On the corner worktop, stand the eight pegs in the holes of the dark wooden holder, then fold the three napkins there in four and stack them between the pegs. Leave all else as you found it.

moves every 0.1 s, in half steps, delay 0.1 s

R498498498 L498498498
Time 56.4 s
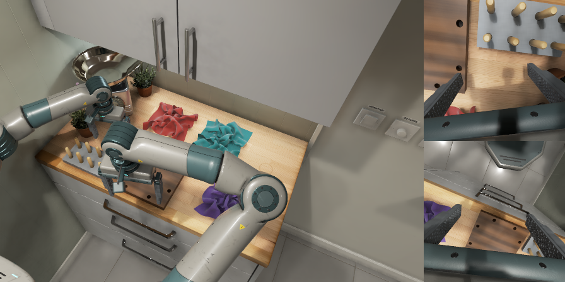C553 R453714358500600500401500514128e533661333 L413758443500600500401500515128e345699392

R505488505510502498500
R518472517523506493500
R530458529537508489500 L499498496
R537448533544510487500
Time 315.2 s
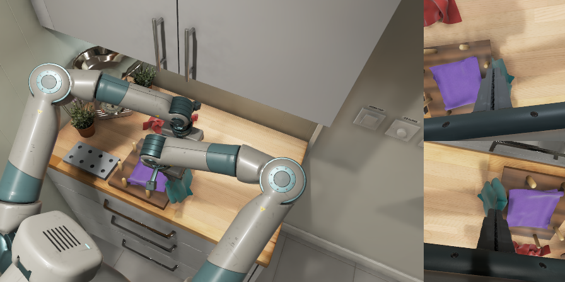C553 R475739390512596525408501538002e546658341 L485739414506599511592499462002e400652405

R440504524499498496500e437496541 L440504524499498496500
R441504524 L440502524
R441504524499498496500 L441502524497498496500
R443506521 L443506523
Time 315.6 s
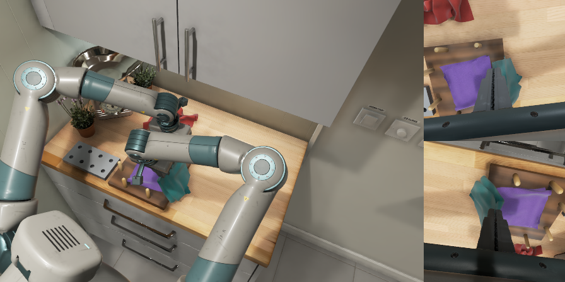C553 R466740394513596524407503538002e536657348 L476740418508599511593497463002e389653407

R445510521497500496500 L445510523497500496500
R451516520495500497500 L451518520495500497500
R457522519493500497500 L457522519493500497500
R462528516491500498500 L460528516491500498500
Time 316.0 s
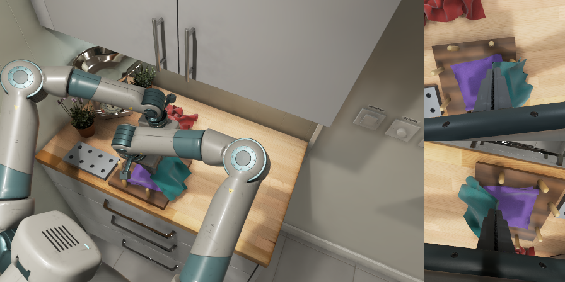C553 R458742398515596523408506538002e526658354 L468742422510599509593494463002e379655410

R466530515491500498500 L464530515491500498500e465530517
R468530514491502498500 L466530513491500498500e466530515
R470528512494502499500 L470528512491500498500e472528514
R479520508496500499500 L479520508
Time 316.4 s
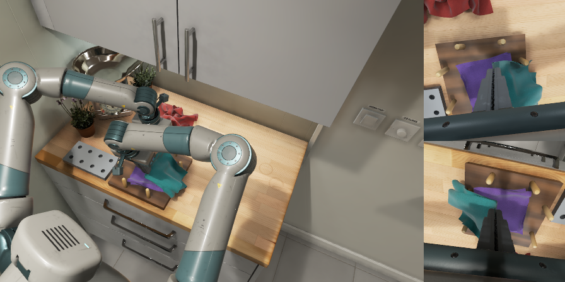C553 R452747401517597517408509538002e519662359 L462747425511599504593491463002e373660412

R488510502 L489510504
hold
hold
L501498496
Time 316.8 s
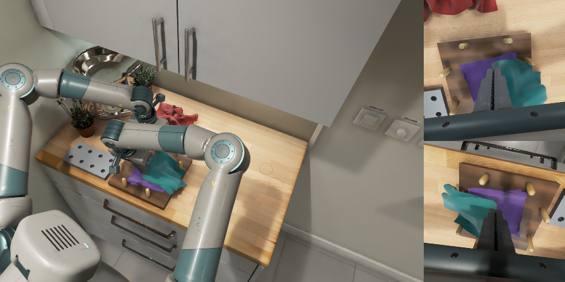C553 R450749402517597516408510537002e515664361 L460749426512599502592489463002e370662413

hold
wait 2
R504498497 L503496495
hold
hold
